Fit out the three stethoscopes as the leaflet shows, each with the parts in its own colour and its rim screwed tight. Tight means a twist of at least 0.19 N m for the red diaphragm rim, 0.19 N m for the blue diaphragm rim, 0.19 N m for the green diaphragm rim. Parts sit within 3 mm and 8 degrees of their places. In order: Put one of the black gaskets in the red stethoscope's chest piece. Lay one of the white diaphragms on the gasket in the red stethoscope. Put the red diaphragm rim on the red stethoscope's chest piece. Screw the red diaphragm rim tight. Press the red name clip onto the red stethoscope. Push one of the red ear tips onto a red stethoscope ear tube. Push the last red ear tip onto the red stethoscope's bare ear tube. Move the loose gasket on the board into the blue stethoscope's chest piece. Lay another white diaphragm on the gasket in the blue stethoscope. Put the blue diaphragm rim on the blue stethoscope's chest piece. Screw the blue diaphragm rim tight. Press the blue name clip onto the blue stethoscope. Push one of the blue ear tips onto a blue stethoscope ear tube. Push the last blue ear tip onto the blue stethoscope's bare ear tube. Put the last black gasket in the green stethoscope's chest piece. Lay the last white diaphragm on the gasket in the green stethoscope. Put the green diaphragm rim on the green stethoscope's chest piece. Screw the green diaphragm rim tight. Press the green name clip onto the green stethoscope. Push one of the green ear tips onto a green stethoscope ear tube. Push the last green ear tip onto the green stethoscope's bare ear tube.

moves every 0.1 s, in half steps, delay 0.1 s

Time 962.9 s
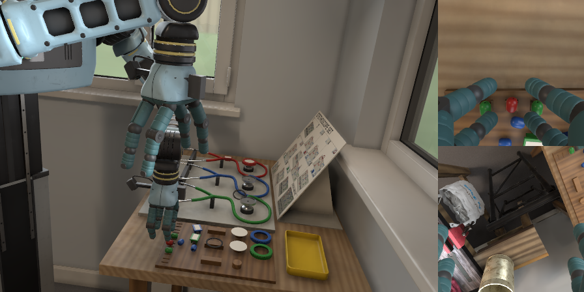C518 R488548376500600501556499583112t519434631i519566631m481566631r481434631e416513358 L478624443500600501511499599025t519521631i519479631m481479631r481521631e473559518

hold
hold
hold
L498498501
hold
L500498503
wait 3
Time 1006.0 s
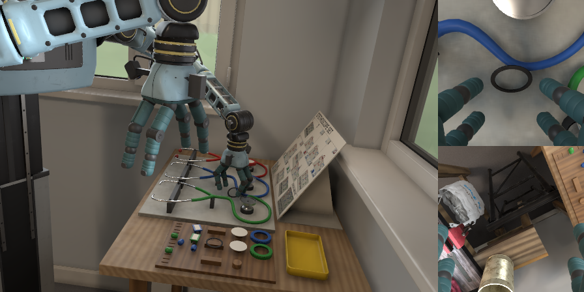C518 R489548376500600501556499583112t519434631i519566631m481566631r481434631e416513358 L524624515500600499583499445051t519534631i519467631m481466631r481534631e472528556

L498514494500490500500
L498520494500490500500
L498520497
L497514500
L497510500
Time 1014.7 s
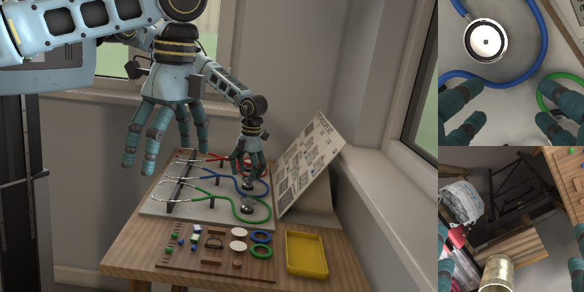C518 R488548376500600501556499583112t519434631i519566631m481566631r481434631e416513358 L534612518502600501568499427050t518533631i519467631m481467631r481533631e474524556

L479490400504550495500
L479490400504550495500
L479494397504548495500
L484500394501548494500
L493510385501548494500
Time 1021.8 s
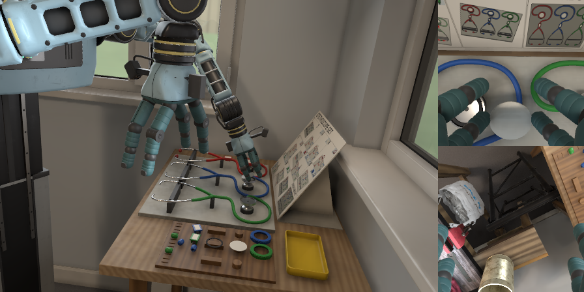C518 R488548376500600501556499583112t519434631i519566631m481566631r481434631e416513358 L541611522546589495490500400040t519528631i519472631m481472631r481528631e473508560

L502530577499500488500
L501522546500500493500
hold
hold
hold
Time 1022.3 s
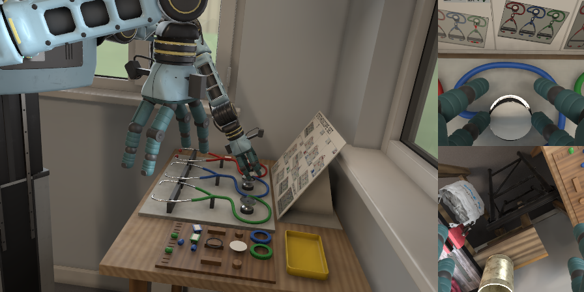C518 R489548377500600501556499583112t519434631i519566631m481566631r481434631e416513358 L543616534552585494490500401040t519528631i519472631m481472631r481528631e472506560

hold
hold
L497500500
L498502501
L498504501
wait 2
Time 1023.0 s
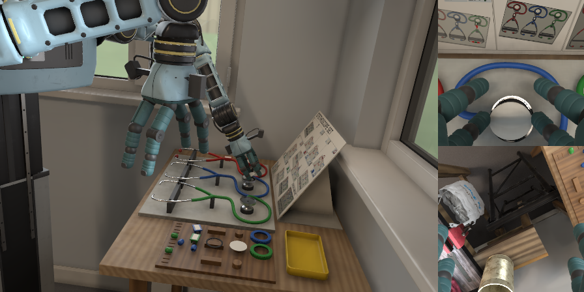C518 R489548376500600501556499583112t519434631i519566631m481566631r481434631e416513358 L543617534552585495490500400040t519528631i519472631m481472631r481528631e472507560

hold
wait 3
L494498499r500497500
Lm500503500
hold
hold
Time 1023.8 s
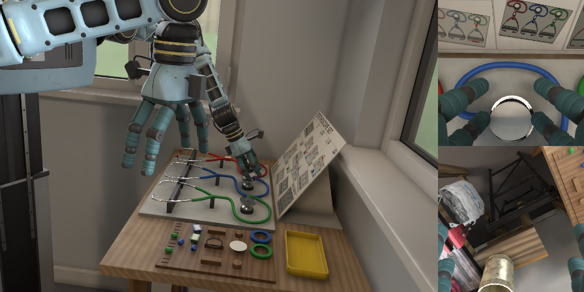C518 R489548376500600501556499583112t519434631i519566631m481566631r481434631e416513358 L543617534552585495490500400040t519528631i519472631m481472631r481528631e472508560

L496498498
L498498497
hold
hold
hold
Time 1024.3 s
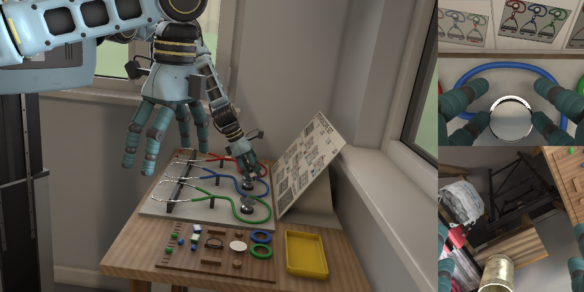C518 R489548376500600501556499583112t519434631i519566631m481566631r481434631e416513358 L543617534552585495490500401040t519528631i519472631m481472631r481528631e472508560

hold
Lt500507500i500493500m500494500r500506500
Lm500493499r500507499
Lm500492499r500508499
Lm500495500r500504500
Lm500498500
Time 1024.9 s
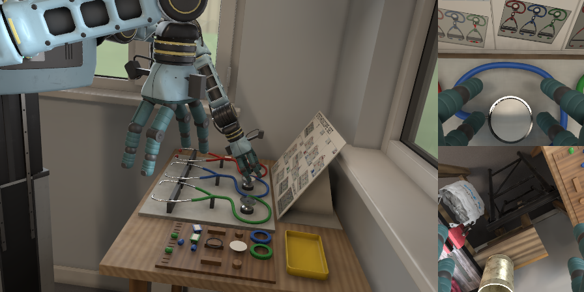C518 R489548376500600501556499583112t519434631i519566631m481566631r481434631e416513358 L543617534552585495490500400053t519535631i519466631m481465631r481535631e472508560

hold
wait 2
L495482493501494504500t500501500i500498500m500499500r500501500
L495468486501488512500
L494456470500478517500
L492456454499470523500
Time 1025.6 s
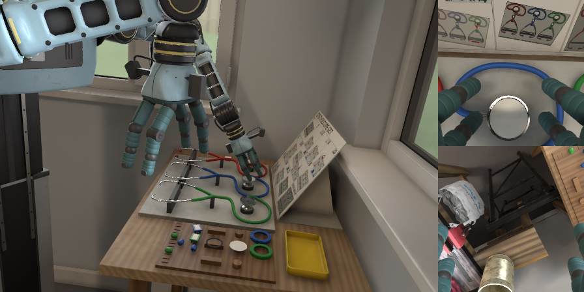C518 R489548377500600501556499583112t519434631i519566631m481566631r481434631e416513358 L543614533550587497494500400056t519536631i519464631m481464631r481536631e472506560

L492466440496462522500
L492480433493458522500
L493490427492456520500
L494496426493456517500
L494498426493456517500
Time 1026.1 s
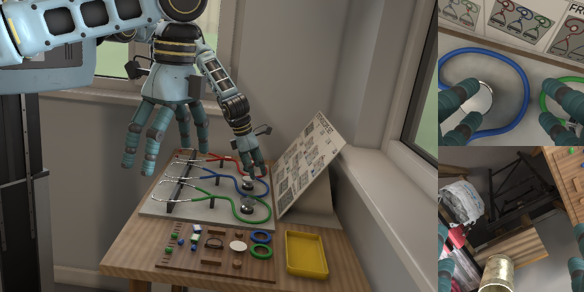C518 R489548376500600501556499583112t519434631i519566631m481566631r481434631e416513358 L542610522537593505520498402056t519536631i519464631m481464631r481536631e473510559

L494498426494454516500
L494498426493454517500
L495498423493454517500
L497498422494454516500
L497498422493454515500
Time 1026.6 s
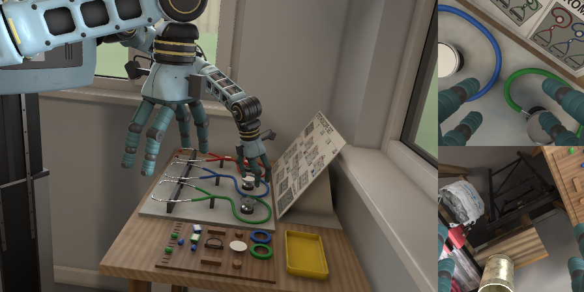C518 R489548376500600501556499583112t519434631i519566631m481566631r481434631e416513358 L541610508523597510550498413056t519536631i519464631m481464631r481536631e475527553

L498502421492454513500
L499506422491454511500
L500512420491454509500
L501516418490454507500
L503516417490454507500
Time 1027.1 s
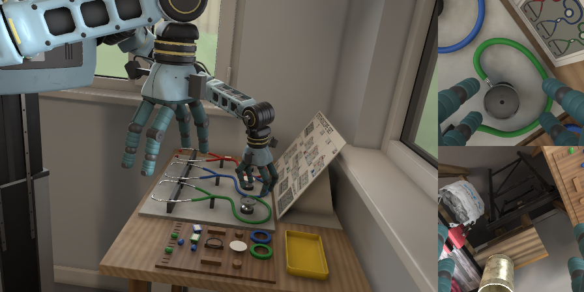C518 R489548376500600501556499583112t519434631i519566631m481566631r481434631e416513358 L541612493511599510574499433056t519536631i519464631m481464631r481536631e479540540

L505516416489454505500
L505516416489454505500
L503518417491454504500
L504518419489454505500
L504518419490454502500
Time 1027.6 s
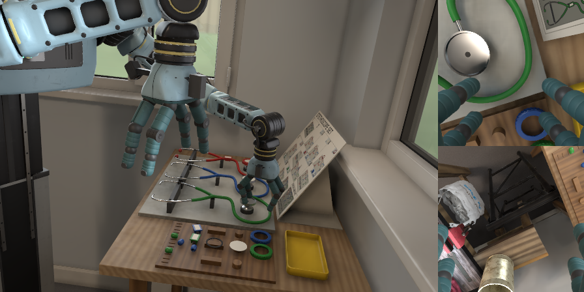C518 R489548376500600501556499583112t519434631i519566631m481566631r481434631e416513358 L542616477503600505592499460056t519536631i519464631m481464631r481536631e482547525

L504528419490454502500
L501540418491458501500
L498548431494468502500
L497546446497478500500
L496534466
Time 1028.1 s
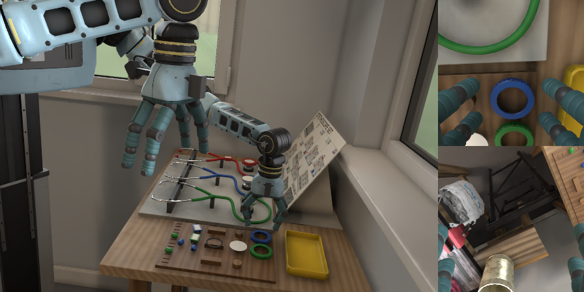C518 R489548376500600501556499583112t519434631i519566631m481566631r481434631e416513358 L543623461500600500599500487056t519536631i519464631m481464631r481536631e484550510

hold
hold
hold
hold
hold
hold
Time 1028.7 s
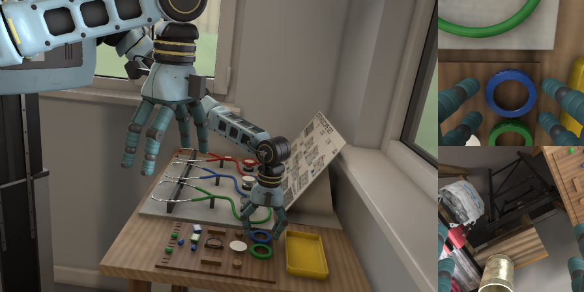C518 R489548376500600501556499583112t519434631i519566631m481566631r481434631e416513358 L542627458501600500599499490056t519536631i519464631m481464631r481536631e483550504

L498506501
L498512501
L498516501
L498514501
L496512501
L496508501
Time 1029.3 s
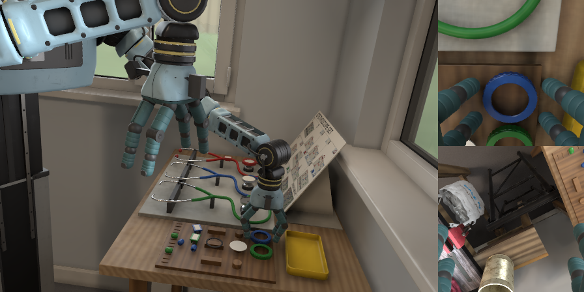C518 R489548376500600501556499583112t519434631i519566631m481566631r481434631e416513358 L543629458501600500600499490056t519536631i519464631m481464631r481536631e483550503

hold
hold
hold
hold
Lt500495500i500505500m500505500r500495500
L497500500
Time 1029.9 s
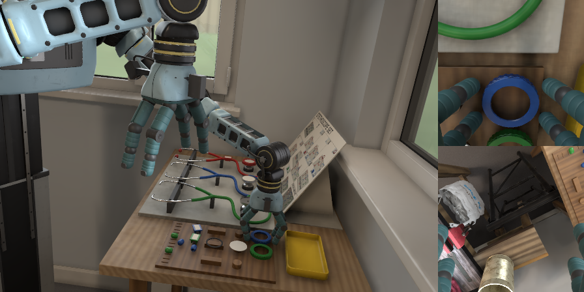C518 R489548376500600501556499583112t519434631i519566631m481566631r481434631e416513358 L542630458501600500599499490056t519536631i519464631m481464631r481536631e483551503

Lt500495500r500495500
Lt500495500i500505500m500505500r500495500
Li500505500r500496500
L498500501m500505500
Lt499500500i500499500m500505500r500498500
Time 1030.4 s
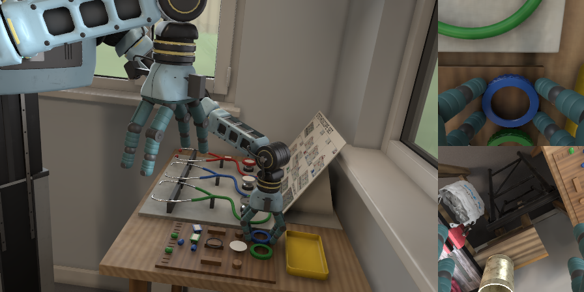C518 R488548376500600501556499583112t519434631i519566631m481566631r481434631e416513358 L542630458501600500599499490043t519529631i519470631m481468631r481530631e483550502

Lt500498500i500503500m500503500r500496500
hold
L497498502r500497499
L496496501r500497499
L496492501
L496486501m500501500
hold
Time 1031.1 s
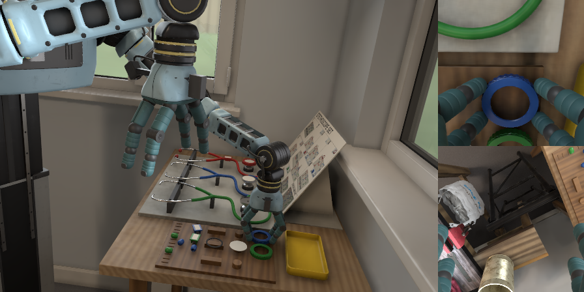C518 R489548376500600501556499583112t519434631i519566631m481566631r481434631e416513358 L542630458501600500599499490043t519529631i519470631m481469631r481529631e483551503

hold
hold
L497496500
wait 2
L498476514
L495456531
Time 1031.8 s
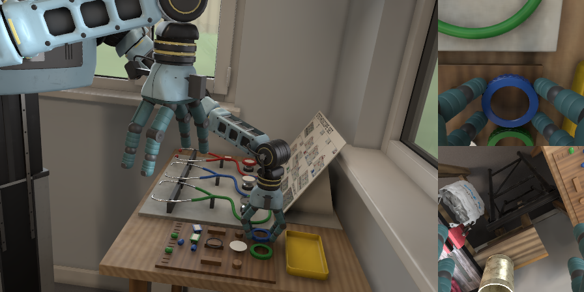C518 R489548376500600501556499583112t519434631i519566631m481566631r481434631e416513358 L542628458501600500599499490043t519528631i519470631m481469631r481529631e483550504

L494438561
L492436589e491494592
L489448617
L486468637
L490482649
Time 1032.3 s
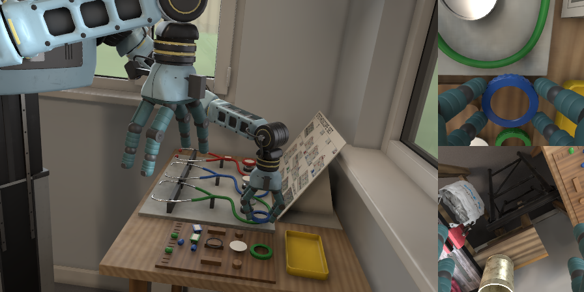C518 R489548376500600501556499583112t519434631i519566631m481566631r481434631e416513358 L542619470501600500600499490042t519528631i519470631m481469631r481529631e482550518

L494490651
L495492653i500504499
L492492652
L490492653
L492492652e470454572
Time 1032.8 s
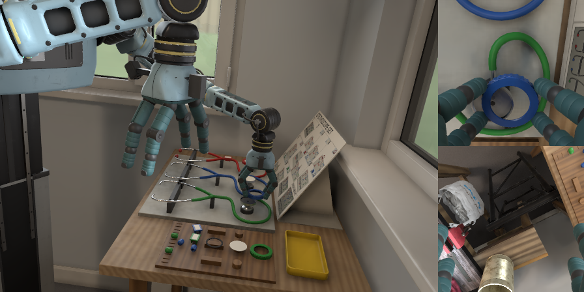C518 R489548376500600501556499583112t519434631i519566631m481566631r481434631e416513358 L541617499501600499600499490042t519528631i519470631m481469631r481529631e477544540

L494496651
L495500645
L493506622
L491510595
L491510557
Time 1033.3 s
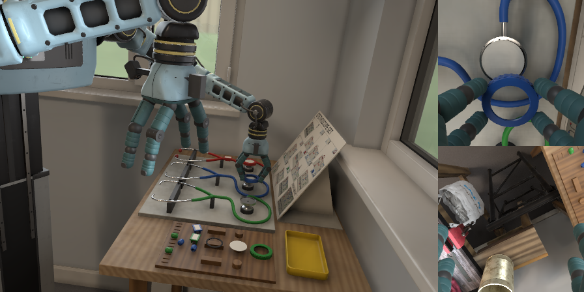C518 R489548377500600501556499583112t519434631i519566631m481566631r481434631e416513358 L540617528501600499599499490042t519528631i519471631m481469631r481529631e471534553

hold
hold
hold
hold
L496500501
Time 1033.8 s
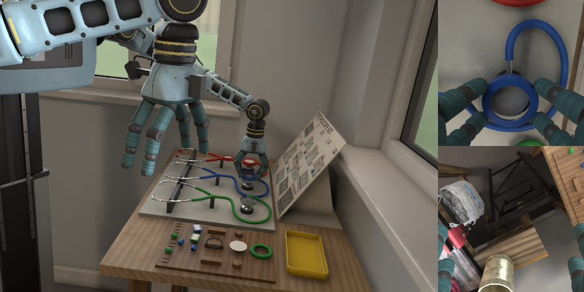C518 R489548376500600501556499583112t519434631i519566631m481566631r481434631e416513358 L540619535501600500599499490042t519528631i519471631m481469631r481529631e470533554

hold
L493504500
L494504499
L494506499
L496506498
L497504500m500502500
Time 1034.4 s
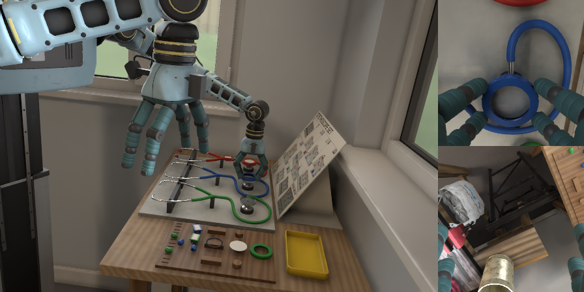C518 R489548376500600501556499583112t519434631i519566631m481566631r481434631e416513358 L539620535501600500599499490042t519528631i519471631m481469631r481529631e470533554

L496504501
hold
L496500501
Li500502500
hold
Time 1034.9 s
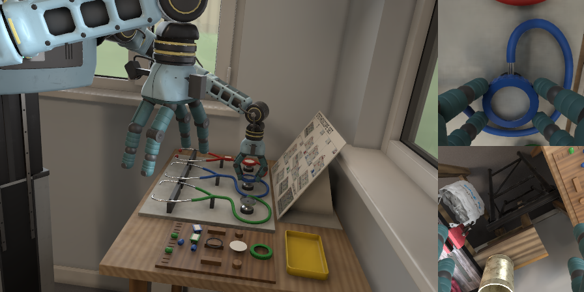C518 R489548376500600501556499583112t519434631i519566631m481566631r481434631e416513358 L539621535501600500599499490041t519528631i519472631m481470631r481529631e470534554

hold
L497498500t500497499i500504499m500504499r500494499
L497500500500502500500i500505499m500505499r500493499
L496500501500518500500
L494500499500542500500
L496500501500576500500
L496500501500604500500
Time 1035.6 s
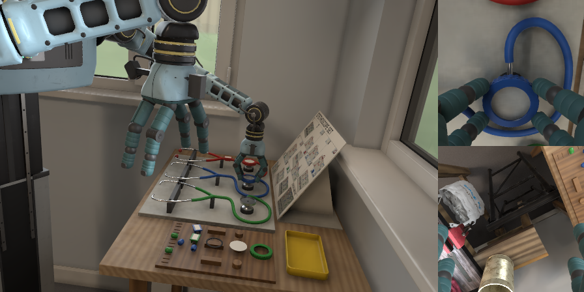C518 R489548376500600501556499583112t519434631i519566631m481566631r481434631e416513358 L539621535501600500598499482038t519527631i519472631m481471631r481529631e470534554

L496500501500624500500
L494500499500634500500
L494500499500638500500
L494500499500638500500
L494500499500640500500e502502499
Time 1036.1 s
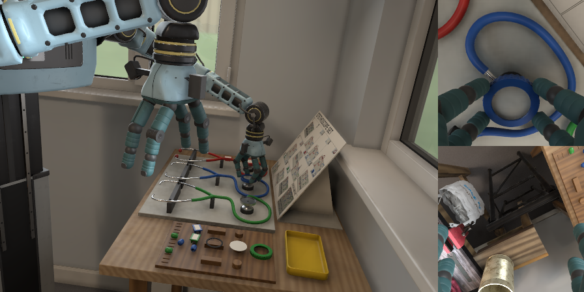C518 R489548376500600501556499583112t519434631i519566631m481566631r481434631e416513358 L539621535500600500557499418039t519527631i519473630m481471631r481529631e471532554

L494500499500640500500
L494500499500640500500
L494500502500640500500
L494500502500638500500
L494500502500638500500
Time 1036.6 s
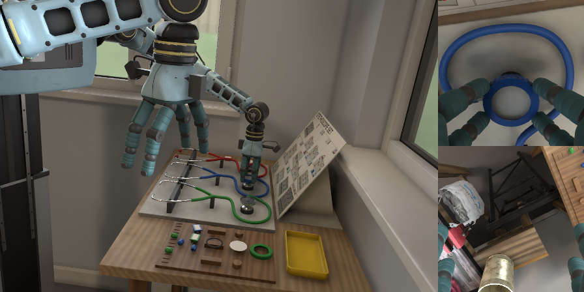C518 R489548376500600501556499583112t519434631i519566631m481566631r481434631e416513358 L539621534500600500467500406039t519527631i519473630m481471631r481529631e472531554

L494500502500640500500
L494500502500640500500
L494500502500640500500
L494500502500632500500
L497500502501598502500
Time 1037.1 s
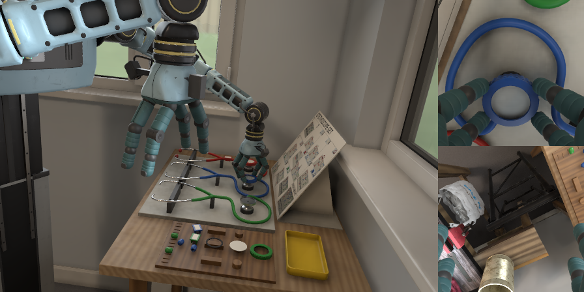C518 R489548376500600501556499583112t519434631i519566631m481566631r481434631e416513358 L538621534500600500404500471039t519527630i519472630m481471631r481528631e472529555

hold
L497500502
hold
hold
hold
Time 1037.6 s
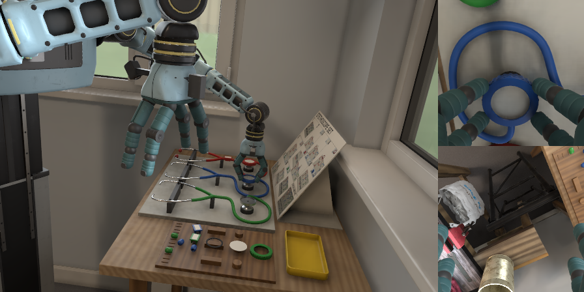C518 R488548376500600501556499583112t519434631i519566631m481566631r481434631e416513358 L538621535499600500401499513039t519527630i519472631m481471631r481528631e473529554

Li500504499m500503499r500496499
Lt500499500i500501500m500501500r500499500
Lt500501500i500499500m500499500r500501500
Lt500504500i500497500m500497500r500503500
Lt500506500i500495500m500495500r500505500
Lt500507500i500494500m500494500r500506500
Li500494500m500497500
Li500497500
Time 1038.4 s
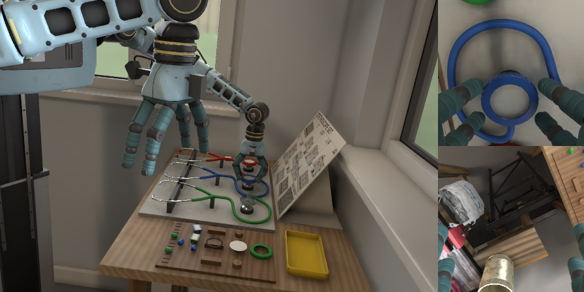C518 R489548377500600501556499583112t519434631i519566631m481566631r481434631e416513358 L538621535499600500401499513051t519533630i519466631m481465631r481533631e473529554

L496496498i500499500r500501500
L496492498499490498500
L497490500499472498500
L497490500500434500500
L497492500500398500500t499500500
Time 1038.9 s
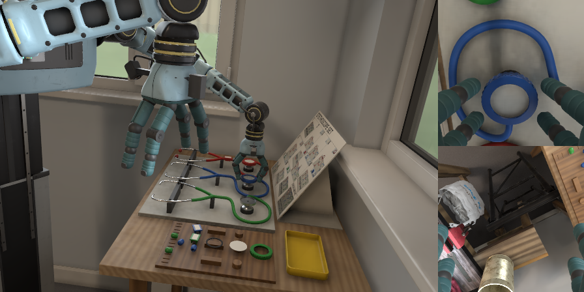C518 R489548376500600501556499583112t519434631i519566631m481566631r481434631e416513358 L538621535499600500400499505054t519535630i519464631m481465631r481535631e473529555

L497496500500372500500e496510498
L497498500500360500500
L497498500500356500500
L496498501502354499500
L496498501502354499500
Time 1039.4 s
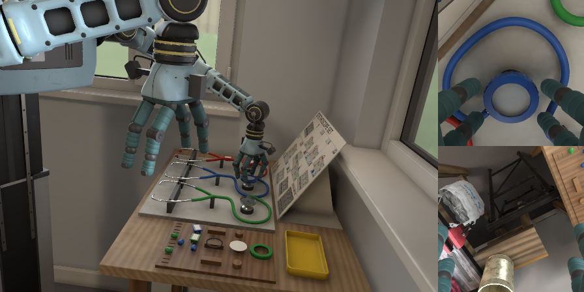C518 R489548376500600501556499583112t519434631i519566631m481566631r481434631e416513358 L538620535499600499431499427054t518535630i519464631m481465631r481535631e472529555

L494498499502352499500
L496496498500352500500e495514496
L496496498500352500500
L497498500500354500500
L497498500500354500500
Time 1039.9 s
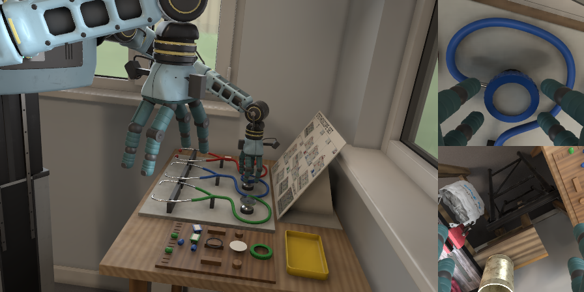C518 R489548376500600501556499583112t519434631i519566631m481566631r481434631e416513358 L539620535500600499524499403054t518535630i519464631m481465631r481535631e471530555

L497498500500352500500
L497498500502352499500
L496498501502352499500
L496498501500352500500e495516496
L496498501500352500500
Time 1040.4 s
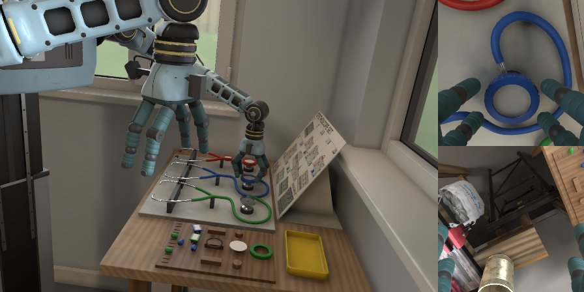C518 R489548376500600501556499583112t519434631i519566631m481566631r481434631e416513358 L539620535501600500594499467054t518535630i519464631m481465631r481535631e471532555

L496498501500354500500
L496498501500354500500
L497496500500354500500
L497498500500352500500e494522492
L497496500500352500500
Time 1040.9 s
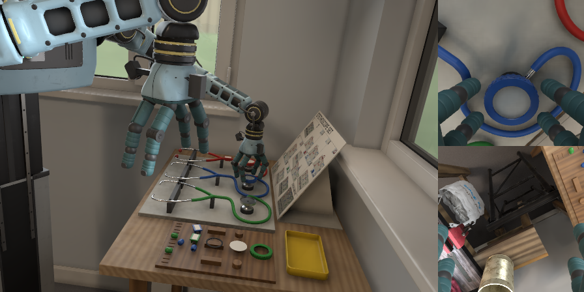C518 R489548376500600501556499583112t519434631i519566631m481566631r481434631e416513358 L539620536501600500579499561054t518535630i519464631m481465631r481535631e470534554

L496498498500352500500
L497498500500352500500
L497498500500352500500
L497498500500352500500
L497498500500354500500e494526487
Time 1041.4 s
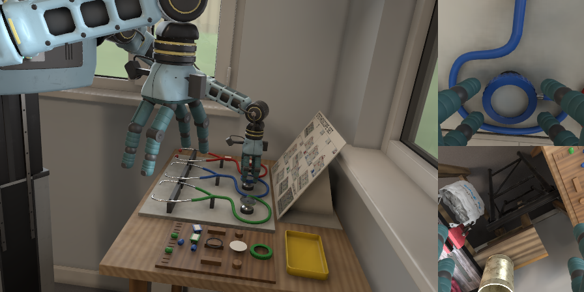C518 R489548376500600501556499583112t519434631i519566631m481566631r481434631e416513358 L538620535500600501491500600054t518535630i519464631m481465631r481535631e468538553

L497500500500358500500
L497506500500386500500
L497510500500418500500
L497510500500454500500
hold
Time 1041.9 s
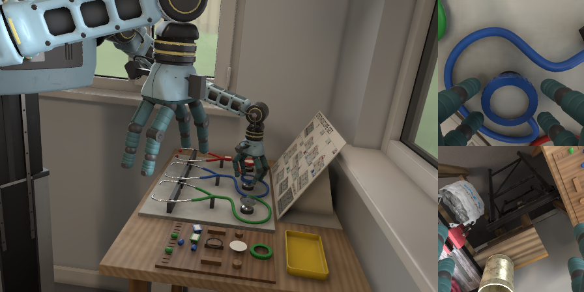C518 R489548376500600501556499583112t519434631i519566631m481566631r481434631e416513358 L538621535499600500422499563054t518535630i519464631m481465631r481535631e467542551

hold
hold
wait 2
Lt500490500i500511500m500510500r500495500
L497500500
Lt500495500i500505500m500505500r500495500
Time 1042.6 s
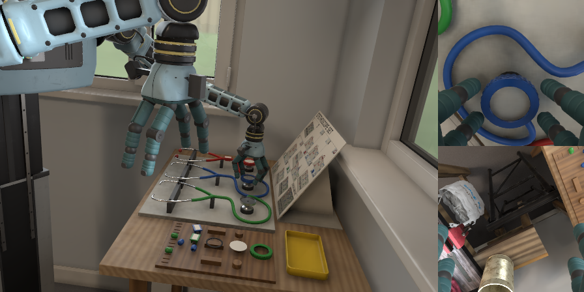C518 R489548376500600501556499583112t519434631i519566631m481566631r481434631e416513358 L538622535499600500419499558051t518533631i519466631m481466631r481534631e467543551

Lt500501500i500499500m500499500r500495500
Li500498500r500495500
Li500501500m500501500r500499500
L497498500t500495500i500509499m500509499r500495499
Lt500491498i500515497m500515497r500488497
Lt500488498i500518496m500518496r500483496
hold
Lr500484496
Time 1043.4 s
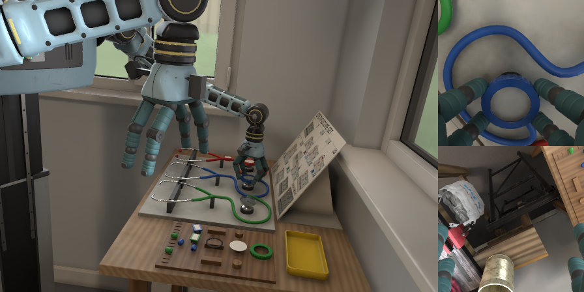C518 R489548376500600501556499583112t519434631i519566631m481566631r481434631e416513358 L538622535499600500419499558041t519528631i519471631m481472631r481527631e467543550

L497498500500522500500
L497498500500564500500
L497498500500604500500
L496498498500628500500
L497498500500638500500
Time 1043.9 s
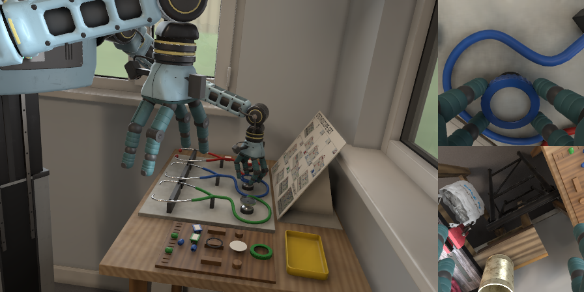C518 R489548376500600501556499583112t519434631i519566631m481566631r481434631e416513358 L538622535500600501443499582040t519528631i519471631m481472631r481527631e467542551

L496498498500642500500
L494498499500644500500
L494498499500644500500e505488504
L494498499500644500500
L494498499500644500500
